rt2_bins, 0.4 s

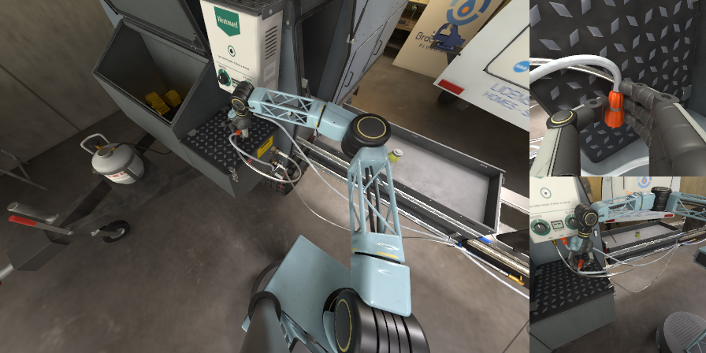R 472 780 1159, 12 33 -94, 33 88 35, 19, tips 0 -25 175, 30 9 177, 0 17 178, -30 21 177. Base. Camera -6 244 1853, 41 31 -86, 61 -79 0

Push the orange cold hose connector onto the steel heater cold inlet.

0 141 122 144 114 77 162 249 128 130 126 128 128 128 128 127 127 128 127 128 128 128 128
